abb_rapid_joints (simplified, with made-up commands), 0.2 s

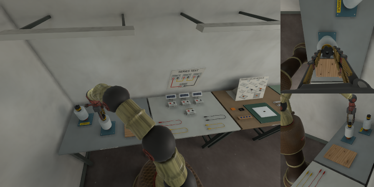R joints -27 37 29 63 0 50 126, 661 321 258, 0 -1 -100, 99 -16 0, 46. Torso joints 411. Camera 56 171 1102, 65 -23 -73, -33 -94 1
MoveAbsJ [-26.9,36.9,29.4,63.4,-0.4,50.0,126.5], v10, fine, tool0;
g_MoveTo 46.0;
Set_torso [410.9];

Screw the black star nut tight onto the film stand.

MoveAbsJ [-26.9,37.0,29.3,63.4,-0.3,50.3,153.4], v10, fine, tool0;
g_MoveTo 59.2;
